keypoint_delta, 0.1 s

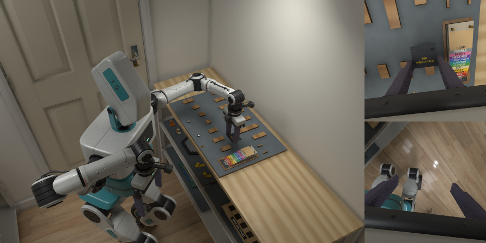R -156 1059 732, 0 100 0, -39 0 -92, 128. L 210 1232 1211, -1 100 1, 42 1 -91, 57. Base. Camera 1308, -2 68 74, 100 3 0

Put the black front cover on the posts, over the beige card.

R500500500500500500500500500 L525500458500500504505501494 B500500500
